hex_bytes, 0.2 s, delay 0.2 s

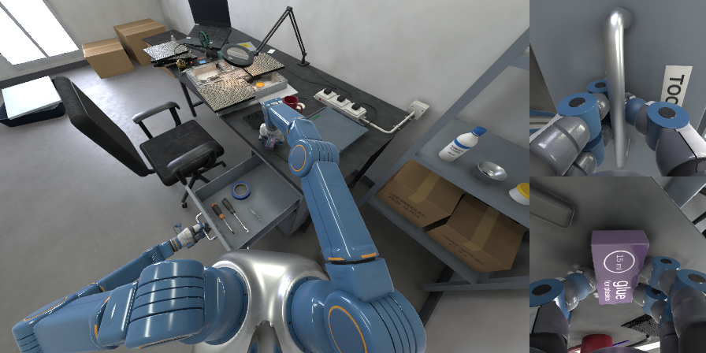R 33 614 634, 0 97 25, -96 -7 28, 34, tips 0 -30 116, 16 28 118, -15 26 117. L -281 817 266, 75 25 62, 19 -97 16, 0, tips 0 8 113, 15 -6 119, -15 -6 119. Camera 900, 0 83 56, 100 0 0

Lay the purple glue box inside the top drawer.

82980476E800800800D88800800800800800800800800800800800800800800800FFF800800800800800800800800800
